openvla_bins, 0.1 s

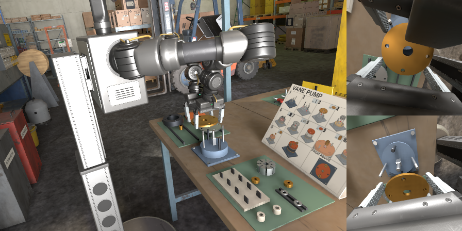R 157 31 1049, 3 85 53, -93 22 -30, 110. L 128 5 1120, 17 97 19, -92 23 -31, 110. Base. Camera 575, -11 -92 -37

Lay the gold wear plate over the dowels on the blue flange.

134 131 120 128 128 128 255 134 131 119 128 128 128 255 128 128 128
